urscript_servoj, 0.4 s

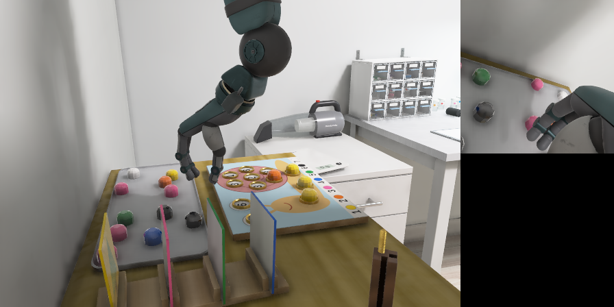R joints 27 81 116 -54 0, 418 -165 863, 1 -1 -100, 89 -45 1, 30, tips 15 25 124, 21 69 125, 4 70 126. Torso joints 919. Camera 323 413 1085, 7 -95 -30, -100 -7 -4
servoj([0.4707, 1.4079, 2.0168, -0.9436, -0.0062])
rq_move(176)
set_thumb([0.015, 0.025, 0.124])
set_index([0.021, 0.069, 0.125])
set_middle([0.004, 0.070, 0.126])
set_torso([0.919])

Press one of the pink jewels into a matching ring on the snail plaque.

servoj([0.2448, 1.3958, 1.9042, -0.8241, 0.0010])
rq_move(174)
set_thumb([0.015, 0.024, 0.125])
set_index([0.021, 0.069, 0.126])
